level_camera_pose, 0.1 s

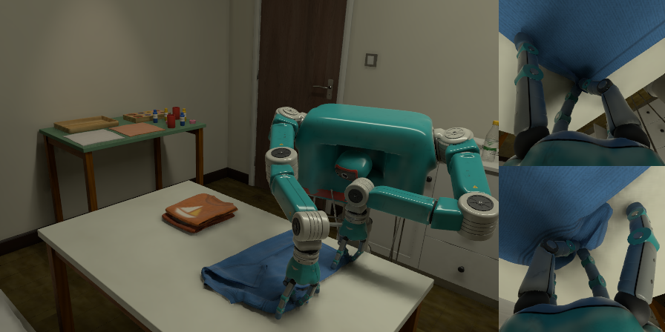R 142 641 822, -5 100 1, 70 5 -71, 0, tips 0 -13 121, 76 0 122, 0 -1 123, -75 0 122. L 318 641 1038, -2 100 3, -70 -4 71, 0, tips 0 3 122, 81 0 120, 0 -7 124, -75 0 122. Base. Camera 655, 1 33 94, 100 -3 0
R536660456495600501570505429000t500500500i500500500m500500500r500500500 L580660510498600503430496571000t500500500i500500500m500500500r500500500 B500500500

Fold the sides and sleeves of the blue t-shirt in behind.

R535659456497600500570502429000t500516490m500474479r499500500 L579659510498600502430497571000t500484488i505500497m500530477
